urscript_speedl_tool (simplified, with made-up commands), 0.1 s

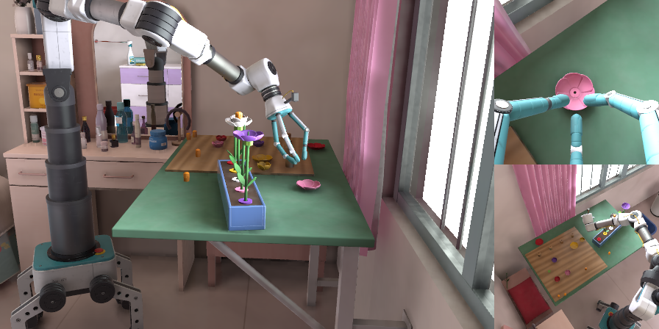R 162 385 1370, 38 84 -38, -91 26 -32, 21, tips 0 -17 199, 15 9 199, -15 8 200. Base. Camera 1253, 0 28 96, 100 -2 0

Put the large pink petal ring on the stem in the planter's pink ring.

speedl(in_tool([-0.008, 0.002, 0.009, 0.00, 0.00, 0.00]), a=5)
rq_move(224)
set_thumb([0.000, 0.000, 0.000])
set_index([0.000, 0.000, 0.000])
set_middle([0.000, 0.000, 0.000])
set_base([0.000, 0.000, 0.00])
